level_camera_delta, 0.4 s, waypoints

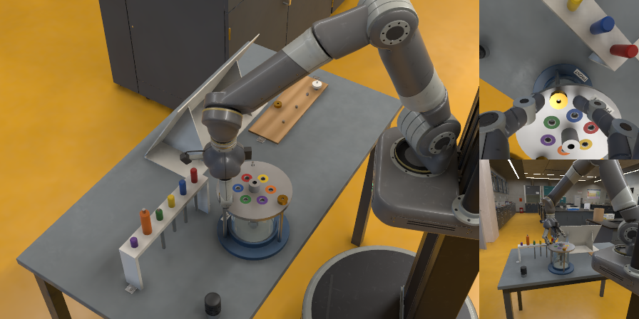R -35 1225 1050, 0 100 3, -9 -3 100, 40, tips 0 -33 176, 30 125 157, 0 30 178, -30 126 156. Base. Camera 1431, 0 73 69, 100 0 0

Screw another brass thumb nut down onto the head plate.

R500499500499406500499t500499500i500502498m500500500r500500500 B500500500
